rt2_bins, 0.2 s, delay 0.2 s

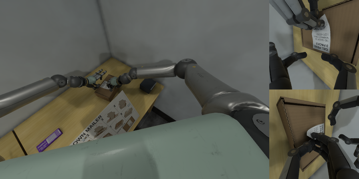R 605 100 891, 39 58 -71, 42 58 70, 0, tips 0 -6 144, 23 1 145, 0 8 147, -23 2 145. L 640 178 912, 47 -46 -75, -55 52 -66, 36, tips 0 28 129, 23 -103 129, 0 -26 131, -23 -99 132. Base. Head -12 58. Camera 124 -13 1538, 52 -11 -85, -21 -98 0

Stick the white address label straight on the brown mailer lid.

0 128 128 128 128 128 128 255 128 128 128 128 128 128 128 128 128 128 128 128 131 124 117 128 128 128 182 128 128 128 128 128 128 128 128 128 128 128 128 128 128 128 128 128
